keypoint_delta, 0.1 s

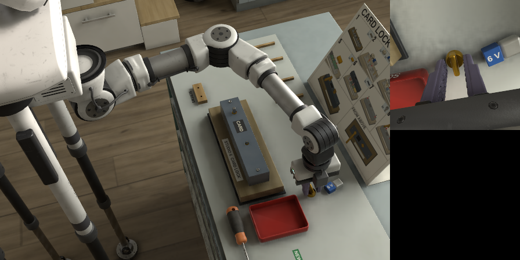R 199 1125 707, 0 100 1, 97 0 23, 24. Base. Camera 2013, -7 77 64, 100 10 0

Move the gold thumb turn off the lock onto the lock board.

R500500500496500499504500501 B500500500
